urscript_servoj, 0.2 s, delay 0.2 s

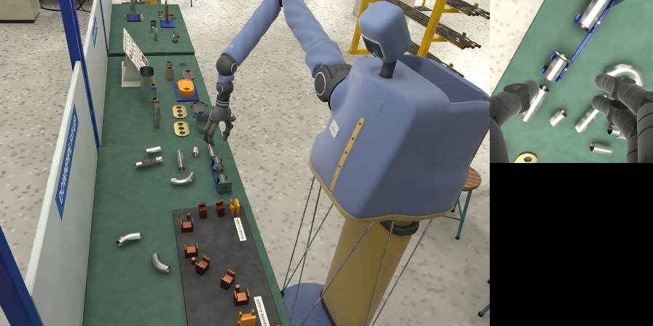R joints 1 111 -30 133 -47 -4 97, 432 -561 186, 11 6 -99, 87 47 13, 69, tips 0 -53 177, 15 39 178, -15 39 178. Torso joints 845. Base. Camera 838 942 1240, -28 -75 -60, -95 29 8
servoj([0.0182, 1.9330, -0.5313, 2.3214, -0.8279, -0.0747, 1.7000])
rq_move(140)
set_thumb([0.000, -0.053, 0.177])
set_index([0.015, 0.039, 0.178])
set_middle([-0.015, 0.039, 0.178])
set_torso([0.845])
set_base([0.000, 0.000, 0.0000])

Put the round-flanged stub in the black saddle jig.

servoj([0.0943, 2.0279, -0.8382, 2.3719, -0.4481, -0.1763, 1.7209])
rq_move(174)
set_thumb([0.000, -0.039, 0.177])
set_index([0.015, 0.033, 0.178])
set_middle([-0.015, 0.033, 0.178])
set_torso([0.843])
